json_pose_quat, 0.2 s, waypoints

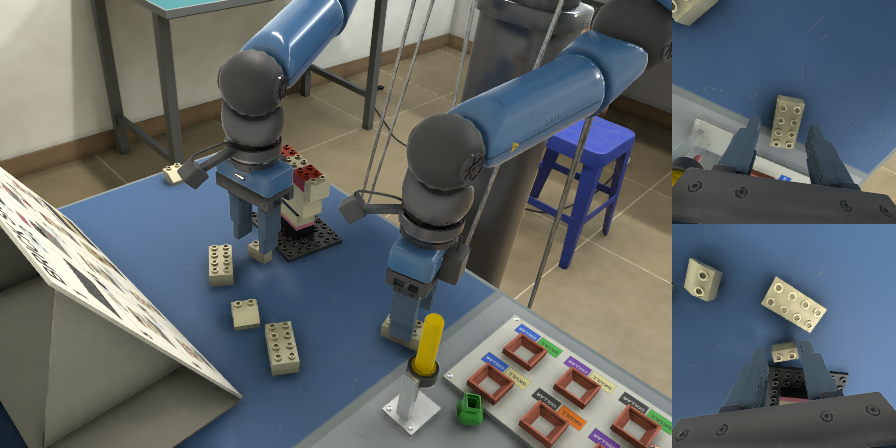R 407 -53 46, 0 0 -100, 14 -99 0, 38. L 353 187 46, 0 0 -100, -96 -29 0, 52. Base. Camera 785 457 539, -58 -55 -59, -72 69 7
{"right": {"position": [0.407, -0.053, 0.046], "rotation": [0.001, 0.997, 0.072, 0.000], "gripper": 0.038}, "left": {"position": [0.353, 0.187, 0.046], "rotation": [0.000, -0.804, 0.595, 0.000], "gripper": 0.052}, "base": [0.000, 0.000, 0.000]}

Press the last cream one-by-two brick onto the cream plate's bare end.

{"right": {"position": [0.406, -0.052, 0.039], "rotation": [0.001, 0.998, 0.070, 0.000]}}
